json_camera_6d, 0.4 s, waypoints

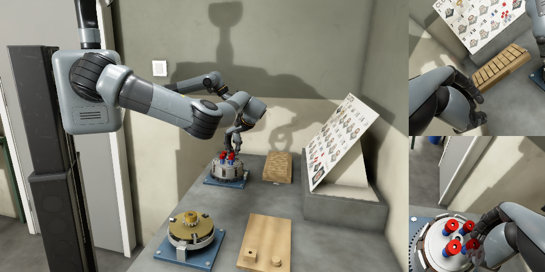R 123 64 1140, 3 96 30, -58 -22 78, 18, tips 17 30 123, 25 65 125, 6 64 125, -13 40 66. L 144 -79 1320, 1 95 31, -96 -8 29, 13, tips 17 -32 124, 25 -62 124, 6 -61 124, -13 -40 66. Base. Camera 524, -1 -95 -30
{"right": {"position": [0.123, 0.064, 1.140], "rotation": [-0.811, 0.193, -0.552, -0.584, -0.225, 0.780], "gripper": 0.018, "thumb": [0.017, 0.030, 0.123], "index": [0.025, 0.065, 0.125], "middle": [0.006, 0.064, 0.125], "ring": [-0.013, 0.040, 0.066]}, "left": {"position": [0.144, -0.079, 1.320], "rotation": [-0.296, 0.298, -0.907, -0.955, -0.079, 0.286], "gripper": 0.013, "thumb": [0.017, -0.032, 0.124], "index": [0.025, -0.062, 0.124], "middle": [0.006, -0.061, 0.124], "ring": [-0.013, -0.040, 0.066]}, "base": [0.000, 0.000, 0.000]}

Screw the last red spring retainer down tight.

{"right": {"position": [0.121, 0.065, 1.142], "rotation": [-0.952, 0.104, -0.289, -0.307, -0.276, 0.911], "gripper": 0.001, "thumb": [0.017, 0.040, 0.121], "index": [0.025, 0.059, 0.123], "middle": [0.006, 0.059, 0.123], "ring": [-0.013, 0.040, 0.064]}, "left": {"position": [0.143, -0.079, 1.321], "rotation": [-0.297, 0.297, -0.908, -0.955, -0.079, 0.286], "gripper": 0.013, "thumb": [0.017, -0.032, 0.124], "index": [0.025, -0.062, 0.124], "middle": [0.006, -0.061, 0.124], "ring": [-0.013, -0.040, 0.066]}, "base": [0.000, 0.000, 0.000]}
